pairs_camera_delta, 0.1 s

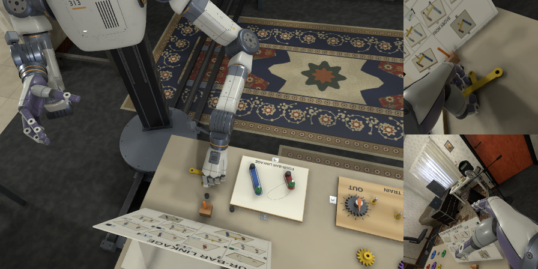R -335 -41 705, 87 46 -17, -49 78 -40, 96, tips 15 -12 123, 21 106 124, 4 106 125, -13 107 122, -28 104 102. L 36 151 1059, 10 57 81, 32 -79 52, 13, tips 17 -27 106, 17 -67 107, 6 -43 74, -10 -40 66, -21 -39 60. Base. Camera 949, -10 -57 -82

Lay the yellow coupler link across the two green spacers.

R: position x=+0 y=+0 z=+0 | L: position x=+0 y=+0 z=+2 rotation rx=+0.2 ry=+0.0 rz=-0.1 grip=-3 thumb thumb_x=+0 thumb_y=-5 thumb_z=+0 index index_x=+1 index_y=+5 index_z=+1 middle middle_x=+0 middle_y=+0 middle_z=-1 ring ring_x=+0 ring_y=+0 ring_z=-1 little little_x=+0 little_y=+0 little_z=+0
